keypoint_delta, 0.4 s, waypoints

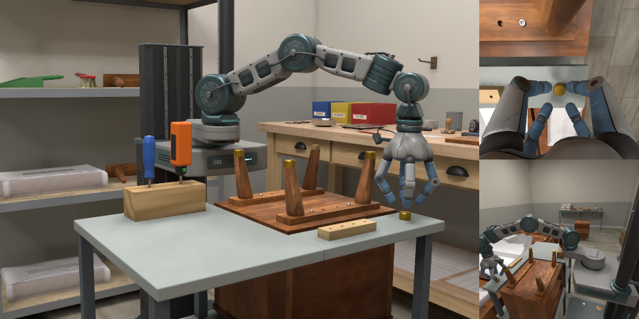R 398 269 1177, 0 100 0, 98 0 -21, 43, tips 0 -31 157, 31 0 158, 0 31 158, -31 0 157. Base. Camera 321, 0 15 99, 100 0 0

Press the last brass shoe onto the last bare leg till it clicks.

R500525499495499503504500502t500500500i500500500m500500500r500500500
